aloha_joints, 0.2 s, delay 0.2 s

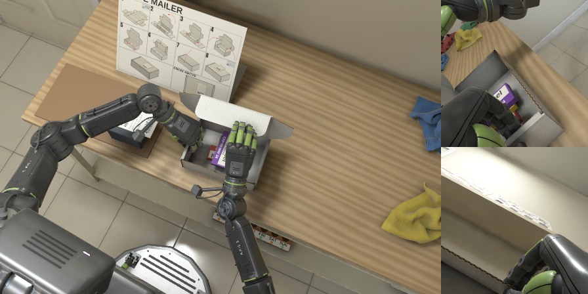R joints 24 31 -46 105 -94 -34 123, 562 -80 1026, 94 33 -12, 11 4 99, 0, tips 14 38 124, 20 50 125, 5 51 124, -14 50 122, -26 50 109. L joints 54 27 -53 84 84 -75 -47, 497 53 868, 1 -4 -100, -2 100 -4, 4, tips 15 -37 124, 21 -57 125, 5 -55 125, -13 -53 122, -28 -52 109. Torso joints 409. Base. Camera 126 -263 2058, 32 18 -93, 48 -88 0
[0.948, 0.468, -0.930, 1.459, 1.459, -1.303, -0.823, 0.04, 0.015, -0.037, 0.124, 0.021, -0.057, 0.125, 0.005, -0.055, 0.125, -0.013, -0.053, 0.122, -0.028, -0.052, 0.109, 0.418, 0.536, -0.801, 1.836, -1.645, -0.592, 2.147, 0.00, 0.014, 0.038, 0.124, 0.020, 0.050, 0.125, 0.005, 0.051, 0.124, -0.014, 0.050, 0.122, -0.026, 0.050, 0.109, 0.409, 0.000, 0.000, 0.000]

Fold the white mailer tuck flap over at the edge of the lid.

[0.945, 0.468, -0.931, 1.457, 1.458, -1.302, -0.822, 0.00, 0.018, -0.057, 0.115, 0.020, -0.047, 0.121, 0.005, -0.047, 0.122, -0.012, -0.048, 0.120, -0.028, -0.052, 0.109, 0.438, 0.523, -0.880, 1.709, -1.869, -0.719, 2.380, 0.00, 0.017, 0.059, 0.115, 0.019, 0.039, 0.120, 0.005, 0.048, 0.123, -0.012, 0.044, 0.119, -0.027, 0.050, 0.109, 0.409, 0.000, 0.000, 0.000]
